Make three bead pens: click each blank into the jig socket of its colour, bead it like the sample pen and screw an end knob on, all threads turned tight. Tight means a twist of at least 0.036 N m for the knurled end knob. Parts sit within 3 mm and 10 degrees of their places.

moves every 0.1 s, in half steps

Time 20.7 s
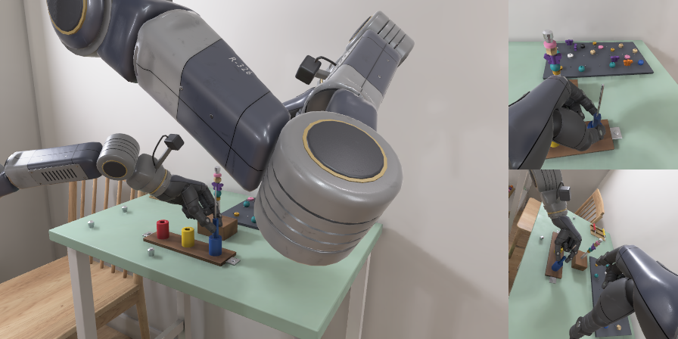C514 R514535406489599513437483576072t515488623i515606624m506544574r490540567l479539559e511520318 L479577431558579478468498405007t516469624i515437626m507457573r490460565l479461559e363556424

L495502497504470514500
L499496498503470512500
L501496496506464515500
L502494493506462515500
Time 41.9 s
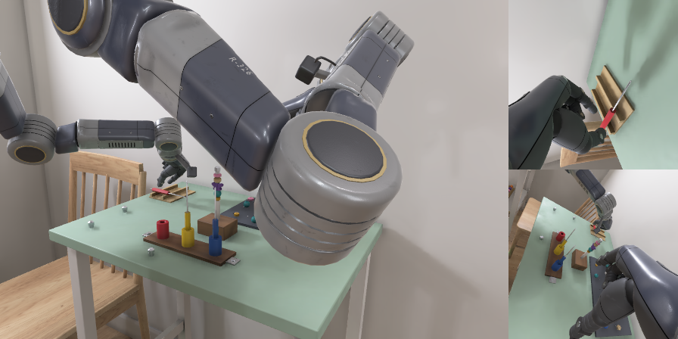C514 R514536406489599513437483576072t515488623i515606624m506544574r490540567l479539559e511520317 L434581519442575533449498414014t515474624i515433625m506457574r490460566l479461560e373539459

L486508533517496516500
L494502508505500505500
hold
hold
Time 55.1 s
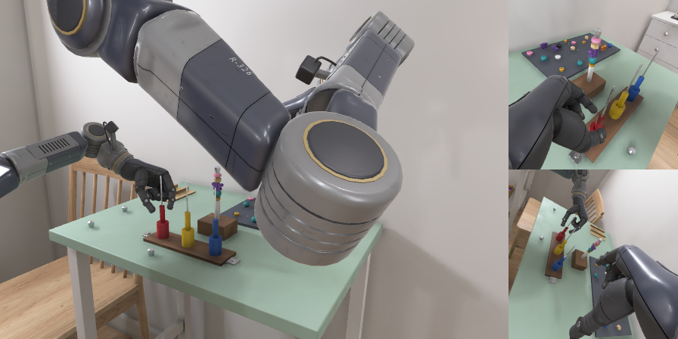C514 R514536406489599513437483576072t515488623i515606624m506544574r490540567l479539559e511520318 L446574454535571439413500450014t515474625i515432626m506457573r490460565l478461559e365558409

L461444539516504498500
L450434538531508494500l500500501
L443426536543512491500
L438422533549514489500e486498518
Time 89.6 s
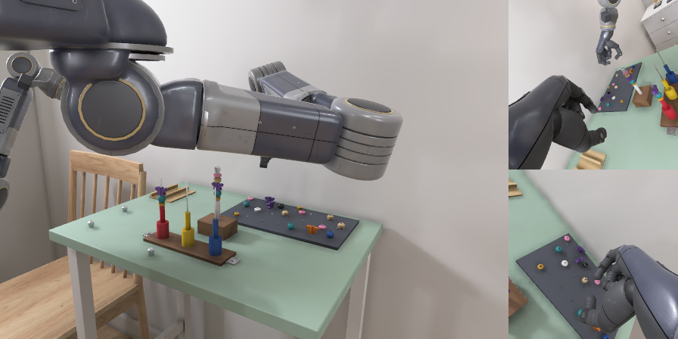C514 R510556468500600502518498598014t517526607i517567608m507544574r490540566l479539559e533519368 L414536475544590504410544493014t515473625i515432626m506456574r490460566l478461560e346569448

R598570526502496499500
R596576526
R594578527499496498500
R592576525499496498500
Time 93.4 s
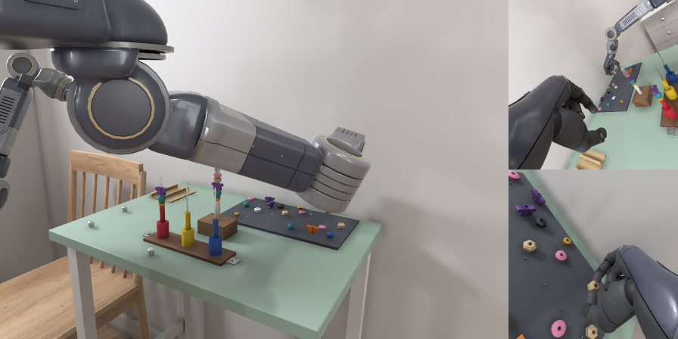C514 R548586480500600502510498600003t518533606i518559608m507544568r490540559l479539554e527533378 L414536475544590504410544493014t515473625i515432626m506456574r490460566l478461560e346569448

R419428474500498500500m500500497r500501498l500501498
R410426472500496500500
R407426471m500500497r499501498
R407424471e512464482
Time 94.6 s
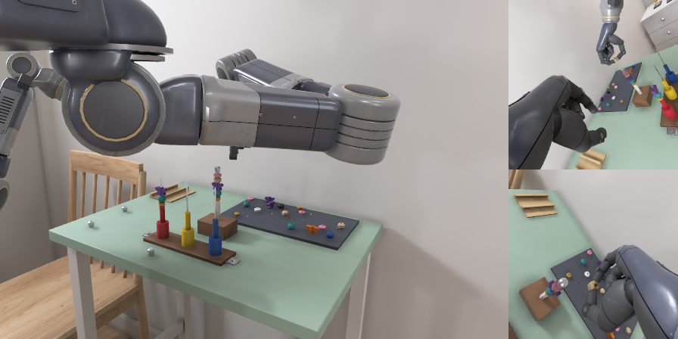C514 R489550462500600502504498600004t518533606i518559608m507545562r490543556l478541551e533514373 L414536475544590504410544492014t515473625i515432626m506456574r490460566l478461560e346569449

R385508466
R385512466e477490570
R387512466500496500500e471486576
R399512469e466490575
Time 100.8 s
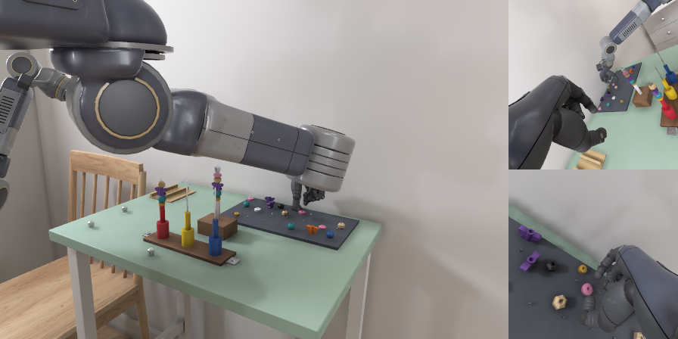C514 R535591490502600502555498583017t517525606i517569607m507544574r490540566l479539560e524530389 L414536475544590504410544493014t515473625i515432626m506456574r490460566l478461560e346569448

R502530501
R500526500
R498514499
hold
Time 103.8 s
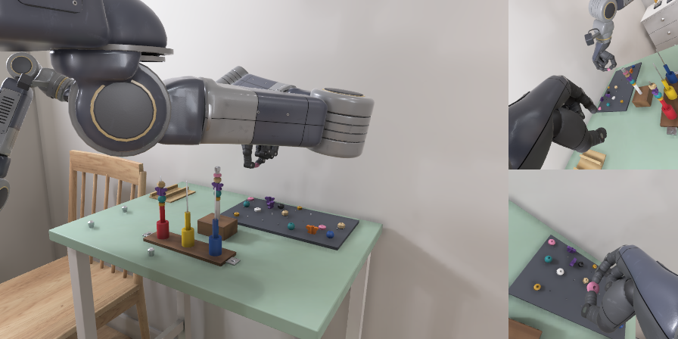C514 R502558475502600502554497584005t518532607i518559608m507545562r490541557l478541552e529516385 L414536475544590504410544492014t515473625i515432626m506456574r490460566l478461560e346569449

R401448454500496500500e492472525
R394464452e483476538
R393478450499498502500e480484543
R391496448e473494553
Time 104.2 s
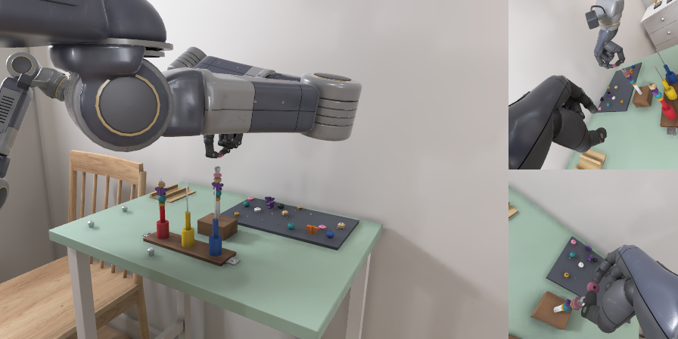C514 R477550464501600503552497585005t518532607i518559608m507545562r490542556l478542551e526511392 L414536475544590504410544493014t515473625i515432626m506456574r490460566l478461560e346569448

R391508448498498501500e461500564
R391512450e455500570
R396512453498498501500e448482570
R412512459e450458559
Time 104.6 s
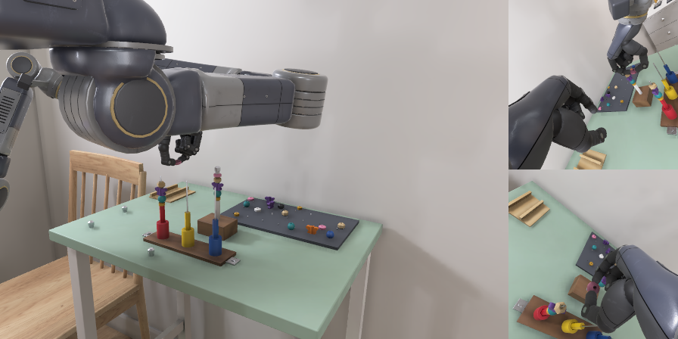C514 R454552454501600502551498586005t518532607i518559608m507545562r490542556l478542551e517509406 L414536476544590504410544493014t515473625i515432626m506456574r490460566l478461560e346569448

R435508468500498500500e459448542 Le500500500
R466504480e477466521
hold
hold
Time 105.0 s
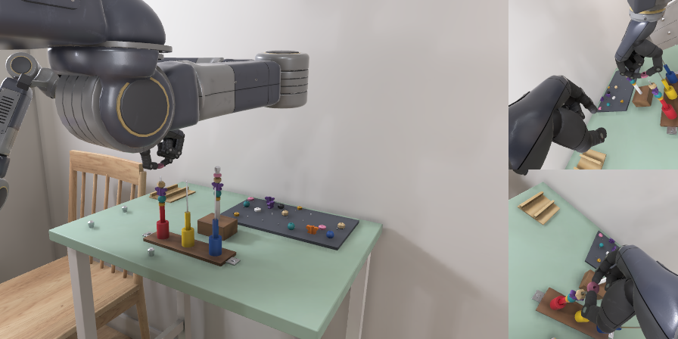C514 R448553451502600502550497586005t518532607i518559608m507545562r490542556l478542551e510501412 L414536476544590504410544493014t515473625i515432626m506456574r490460566l478461560e346569448

hold
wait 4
R501500496
hold
hold
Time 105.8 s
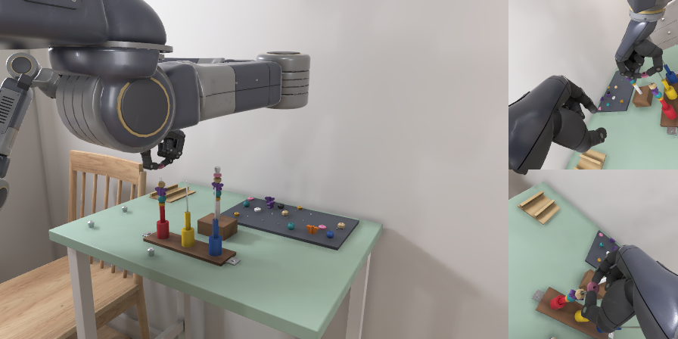C514 R448553450501600502550498586005t518532607i518559608m507545562r490542556l478542551e511502412 L414536476544590504410544493014t515473625i515432626m506456574r490460566l478461560e346569448

R499498498
R499506498
R501522496
R503534495
R503534497
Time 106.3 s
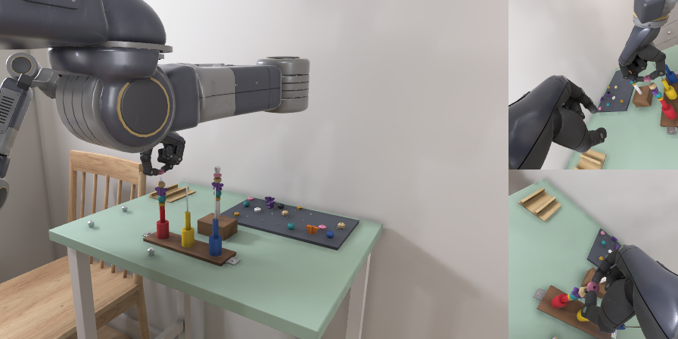C514 R448558450501600502550498586005t518532607i518559608m507545562r490542556l478542551e511504412 L414536476544590504410544492014t515473625i515432626m506456574r490460566l478461560e346569448

R501524498
hold
hold
hold
hold
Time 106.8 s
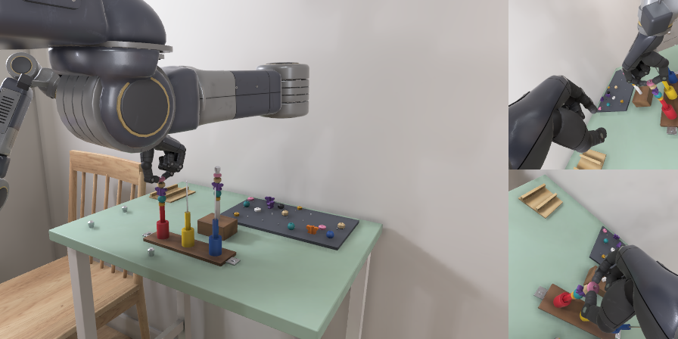C514 R448561450501600502550498586005t518532607i518559608m507545562r490542556l478542551e511506412 L414536476544590504410544493014t515473625i515432626m506456574r490460566l478461560e346569448

Rt500502499i501496499
Rt500499500i500499500
Rt500498500i500501500
Rt500497500i500503499
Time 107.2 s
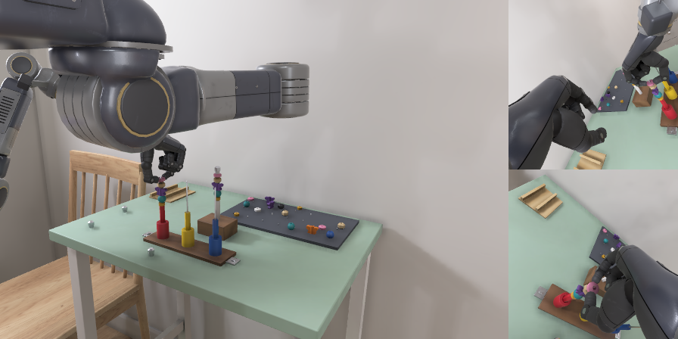C514 R448561450501600502550498586008t518530607i518561608m507545562r490542556l478542551e511506412 L414536476544590504410544493014t515473625i515432626m506456574r490460566l478461560e346569448

Rt500496501i500504499
Rt499495500i499507499m500499503r500499502l500499501
Rt499498499i499505500m500499506r500497503l501497503
Rr500499506l501498505
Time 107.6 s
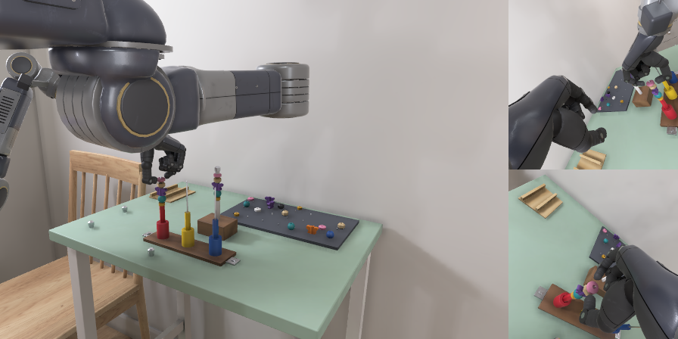C514 R448561450501600502550498586015t517526607i517567607m507544567r490540559l479539553e511506412 L414536476544590504410544493014t515473625i515432626m506456574r490460566l478461560e346569448

R502486499m499500506r500500504
R504462501m499500506r500500503l500500502e507478494
R520452513500504500500r500500502l500500502e511474487
R542462532500514500500m500500503r500500502e521478478
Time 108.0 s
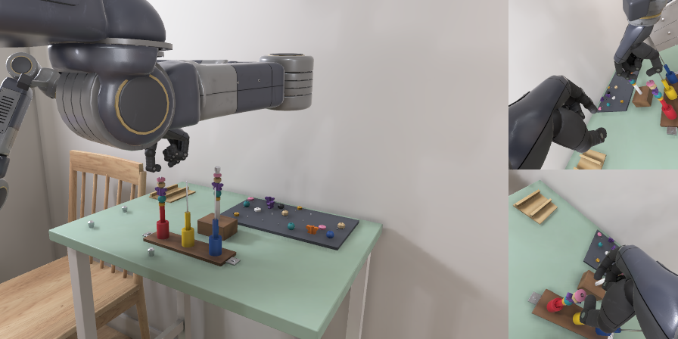C514 R451554453501600502552498585014t517526606i517568608m506544573r490540563l479539557e512502411 L414536475544590504411544492014t515473625i515432626m506456574r490460566l478461560e346569447

R563476551500522500500r500500502l500500502e522488475
R582482567500526500500r500500502l500500502e522494475
R590486573500528500500r500500502e521494478
R594490574500530500500e513502486
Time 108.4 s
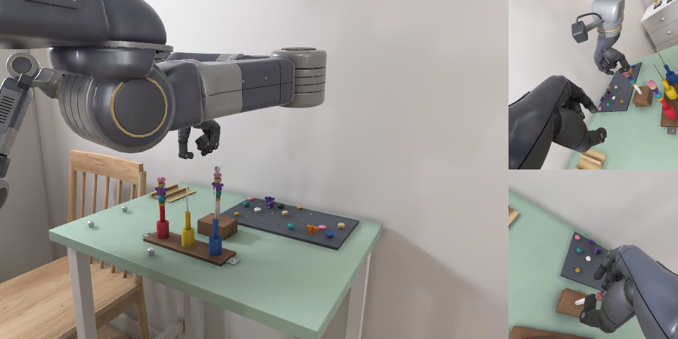C514 R469550468501600501568498573014t517526606i517568608m506544574r490540565l478539559e516500406 L414536476544590504410544493014t515473625i515432626m506456574r490460566l478461560e346569448

R590506573502532499500l501500501e500506500
R583534569502536499500e491518513
R566566555502538499500e483536523
R545596536502538499500e479552528
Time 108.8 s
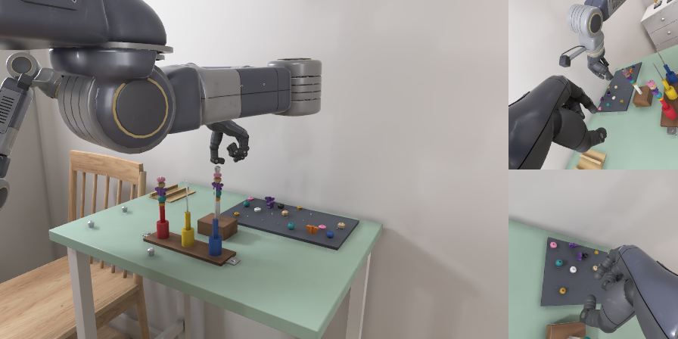C514 R486560481501600500586499552014t517526606i517568608m506544574r490540566l479539560e515504407 L414536476544590504410544493014t515473625i515432626m506456574r490460566l478461560e346569448

R524614520502534499500e471562531
R511620510501530498500e471566524
R504608501501526498500e469560523
R502588499502522499500e472550518
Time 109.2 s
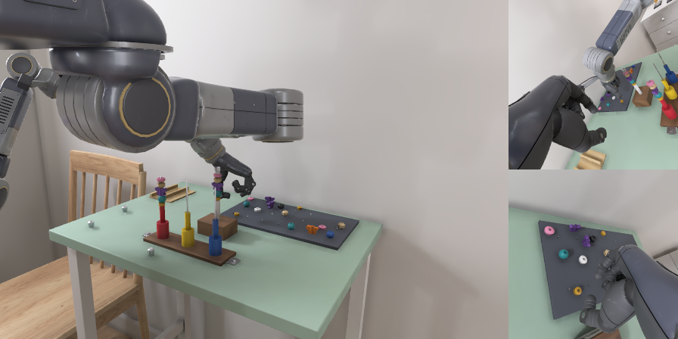C514 R489584484502600500595498532014t517526606i517568608m506544574r490540566l479539560e509517413 L414536476544590504410544492014t515473625i515432626m506456574r490460566l478461560e346569448

R500556500502514499500
R499524498
hold
hold
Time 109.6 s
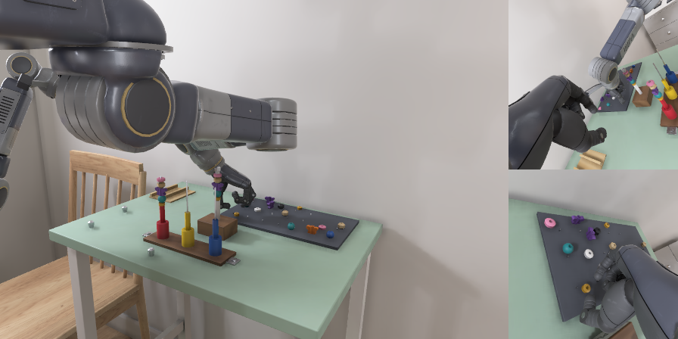C514 R489589484502600501596498528014t517526606i517568608m506544574r490540566l479539560e507522414 L414536476544590504410544493014t515473625i515432626m506456574r490460566l478461560e346569448

hold
R504512499t500501500i500499500
R508524500
R506528498
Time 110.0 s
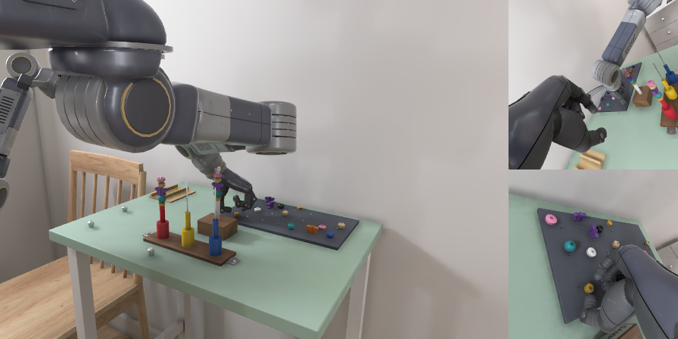C514 R490593484502600501596498528013t517527606i517567608m506544574r490540566l479539560e507523414 L414536476544590504410544492014t515473625i515432626m506456574r490460566l478461560e346569448

R503522497500500500500
R499514498
hold
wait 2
Rt501504500i501495500
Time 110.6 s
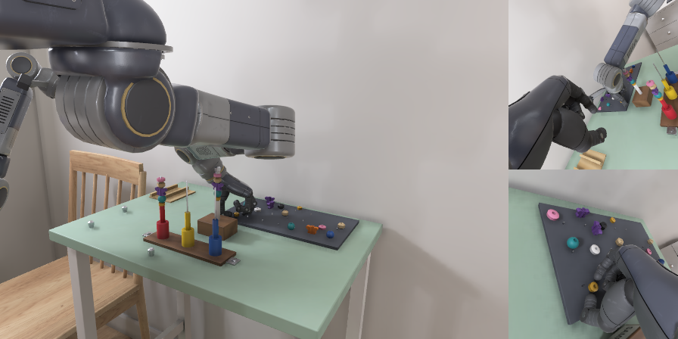C514 R490595484502600501596498528013t517527606i517567608m506544574r490540566l479539560e506525414 L414536475544590504410544493014t515473625i515432626m506456574r490460566l478461560e346569448

hold
Ri501495500
Rt500502500i500495500
Rt500502500i500495500
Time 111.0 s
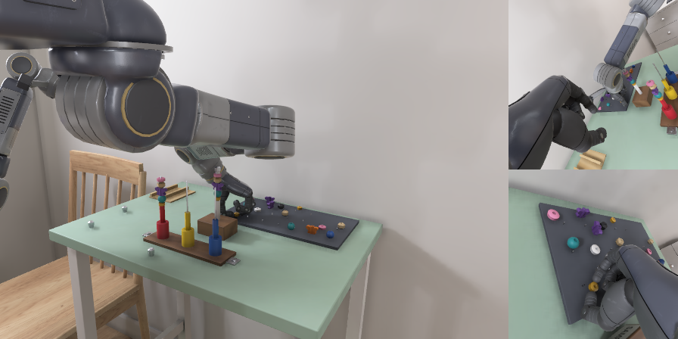C514 R490595484502600501596498528006t518531606i518561608m506544574r490540566l479539560e506525414 L414536476544590504410544492014t515473625i515432626m506456574r490460566l478461560e346569448

Rt500502500i500495500
Rt500503500i501495500
Rt500500499i500499499
Rt500502498i500497498m500500499r500500499l500500499
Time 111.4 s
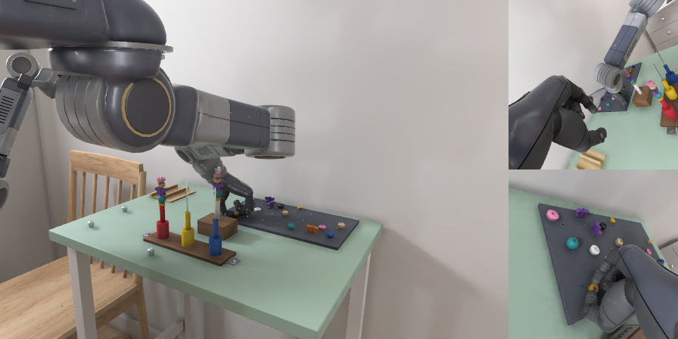C514 R490595484502600501596498528003t517532607i518558608m506544574r490540566l479539560e506525414 L414536476544590504410544493014t515473625i515432626m506456574r490460566l478461560e346569448

Rt501505497i501495497m500500497r500500497l500500497
R499492498
R501478498t500505498i501494497m500500497r500500497l501500497
R501466498m500500497r500500497
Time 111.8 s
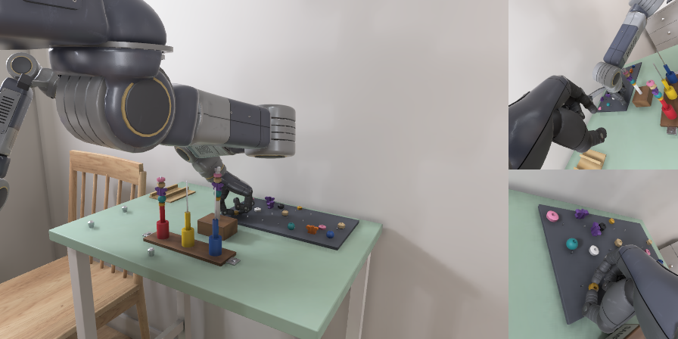C514 R490593484502600501596498528002t518534605i519558607m506544571r490540563l479539556e506524414 L414536476544590504410544492014t515473625i515432626m506456574r490460566l478461560e346569448

R499458496500498500500t500505498i501493497m500500497r500500497l501501498e510476497
R501440496500494500500m500500497r500500497l500500498e514464496
R500414494500488500500e519452493
R498390492500486500500m500500497r500501497l500500498e522442488
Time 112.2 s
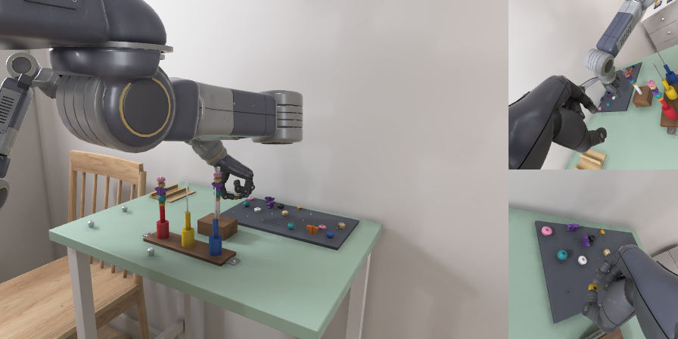C514 R490580484502600501594498533001t518534606i518557608m506544567r490540559l479539554e510517412 L414536476544590504410544493014t515473625i515432626m506456574r490460566l478461560e346569448

R496378493500484500500e521436486
R494374487500480500500m500500497l500501498e518434483
R490376478498478501500m500501498r499501499e520440476
R477396459498478501500e521450472
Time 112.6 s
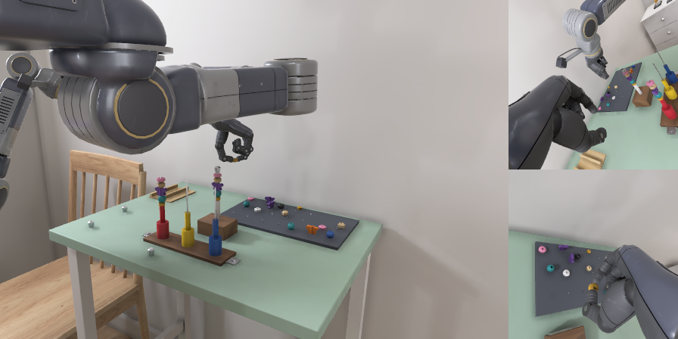C514 R488553481502600501589498546002t518534606i518557608m506544564r490541557l479540552e514503408 L414536476544590504410544492014t515473625i515432626m506456574r490460566l478461560e346569448

R462430434500478500500e524462467
R451470412500478500500m500500499r500501499l500501499e524482467
R443504397500478500500e520478468
R438526392499480502500e512472474
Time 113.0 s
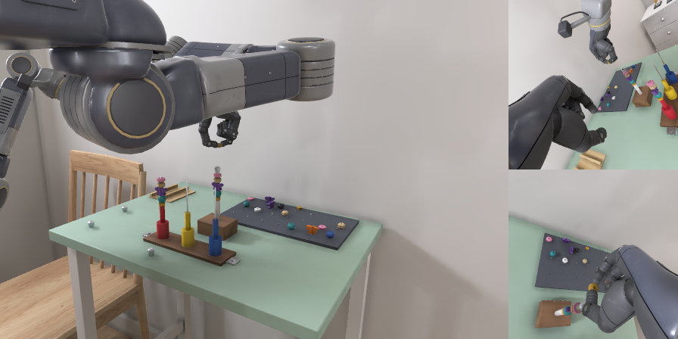C514 R478545464502600502580497560002t518534606i518557608m506545563r490542556l478541551e519496401 L414536475544590504410544493014t515473625i515432626m506456574r490460566l478461560e346569448

R438536392499482502500e502466483
R445536401498484501500e500480494
R454530419498488501500e496500507
R469522446499492502500e496506507
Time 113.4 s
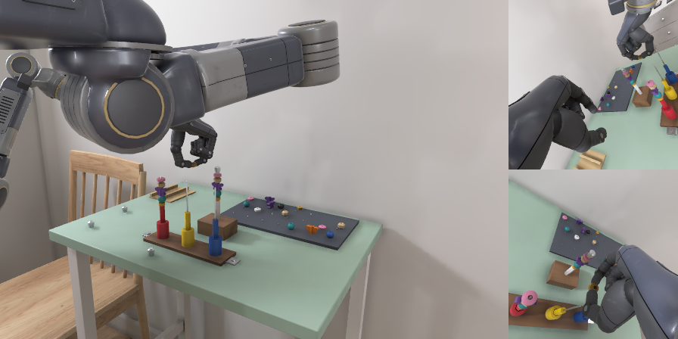C514 R466552443502600502572497570002t518534606i518557608m506545562r490542556l478541551e519492399 L414536475544590504410544493014t515473625i515432626m506456574r490460566l478461560e346569448

R485512475e499506504
hold
R499500498
hold
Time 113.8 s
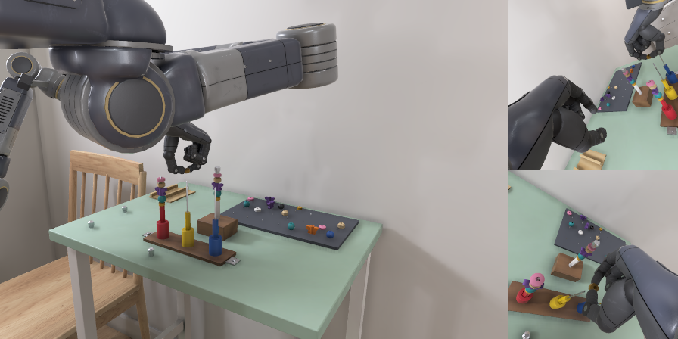C514 R465553441501600502571498571002t518534606i518557608m506545562r490542556l478541551e519492400 L414536476544590504410544493014t515473625i515432626m506456574r490460566l478461560e346569448

R499508498
R499524498
R499530498
R499526498
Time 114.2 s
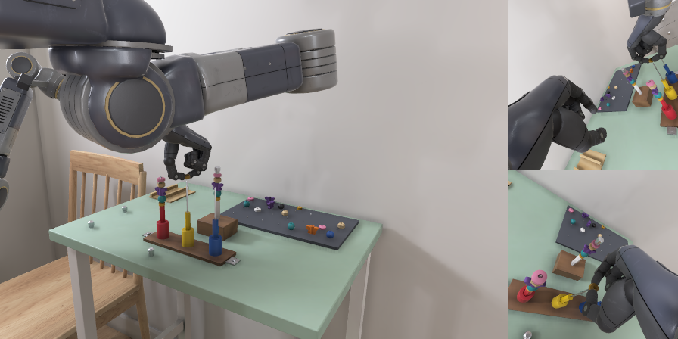C514 R465557441501600501571498571002t518534606i518557608m506545562r490542556l478541551e519495401 L414536476544590504410544492014t515473625i515432626m506456574r490460566l478461560e346569448

R499528498
R501538498
R501546498e496520507
R499552498e496520509
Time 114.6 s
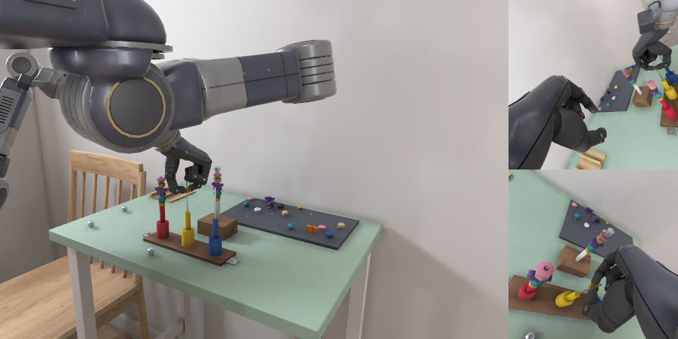C514 R465566441501600501571498571002t518534606i518557608m506545562r490542556l478541551e519499402 L414536475544590504410544493014t515473625i515432626m506456574r490460566l478461560e346569448

R499552498
R499548498
R499534498
hold
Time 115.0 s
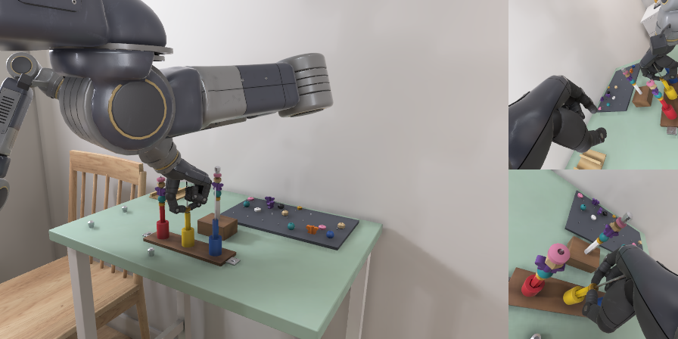C514 R465576441501600501571498571002t518534606i518557608m506545562r490542556l478541551e518504404 L414536476544590504410544492014t515473625i515432626m506456574r490460566l478461560e346569449

R501502498
hold
hold
Rt500502499i500497498
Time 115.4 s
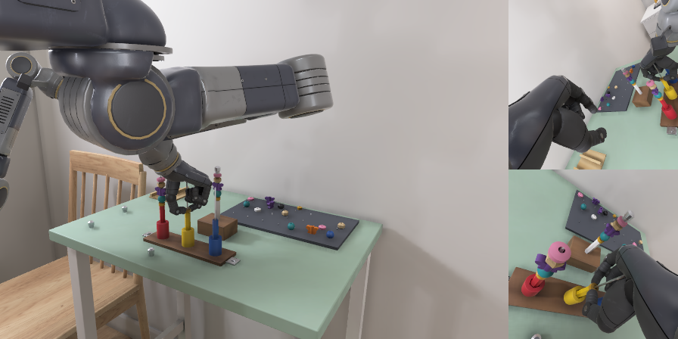C514 R465576441501600502571498571002t518534606i518557608m506545562r490542556l478541551e518505404 L414536475544590504410544493014t515473625i515432626m506456574r490460566l478461560e346569449

Rt500500501i500499500
Rt500498500i500501500
Rt500496501i500502500
Rt500496500i500504499
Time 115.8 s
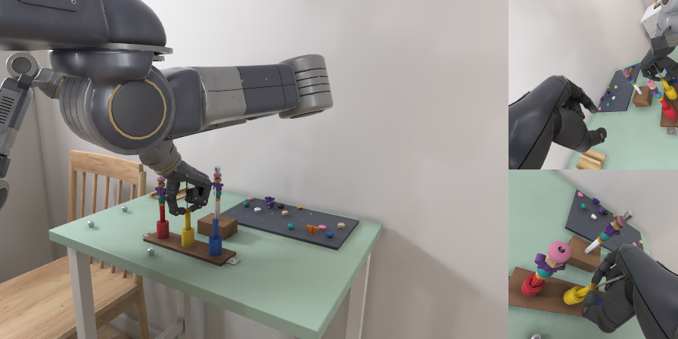C514 R465576441501600501571498571005t518532606i518559608m506545562r490542556l478541551e518505404 L414536476544590504410544492014t515473625i515432626m506456574r490460566l478461560e346569449

Rt500493500i499509500m500499503r500499502l500499501
Rt500495501i499509500m500499507r500497503l501498505
Rt499497500m500498507r500499506
Rm500500506r500499504
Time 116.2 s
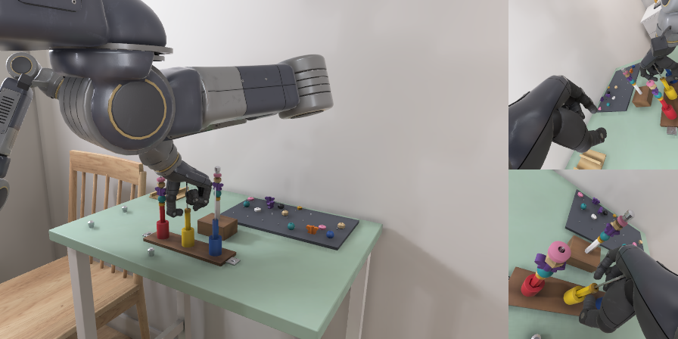C514 R465576441501600501571498571015t517525607i517569608m506543569r490540560l479539555e518505404 L414536476544590504410544493014t515473625i515432626m506456574r490460566l478461560e346569449

Rm500500505r500500503l500500502
R499484498r500500502l500500502
R499456498r500500502e504472493
R499432498r500500502l500500502e503458489
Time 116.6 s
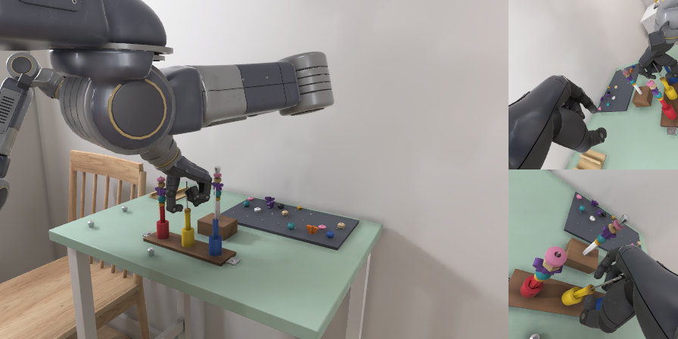C514 R465572441501600502571498571016t517525607i517569608m506543573r490540563l479539557e518502403 L414536476544590504410544493014t515473625i515432626m506456574r490460566l478461560e346569448

R499420498r500500502e506456484
R501418498r500500502l500500502e505456480
R506422500
R516438504500498500500
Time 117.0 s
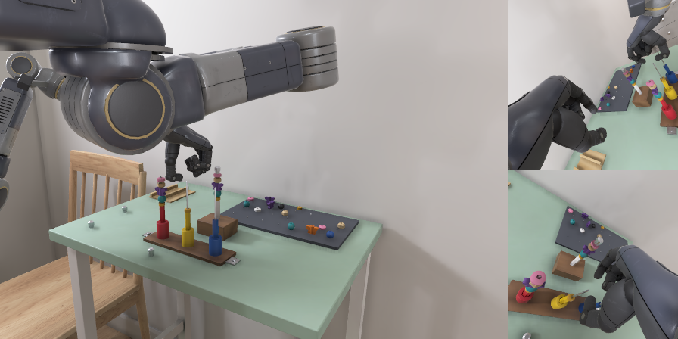C514 R465555441501600502571498571016t517525607i517569608m506543574r490540566l478539559e519493399 L414536475544590504410544492014t515473625i515432626m506456574r490460566l478461560e346569448

R525464508500496500500m500501501
R543496513500494500500
R564526522500490500500
R582546528500488500500e540524425
